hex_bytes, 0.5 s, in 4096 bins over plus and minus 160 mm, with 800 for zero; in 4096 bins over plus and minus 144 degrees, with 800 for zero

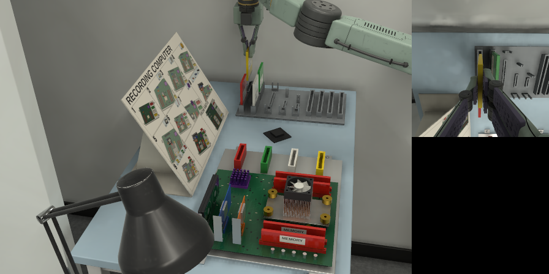R 102 644 1502, 0 100 0, 97 0 -25, 6. Base. Camera 809, -3 54 84, 100 5 0

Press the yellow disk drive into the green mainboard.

4C2A2A436800800800FFF800800800
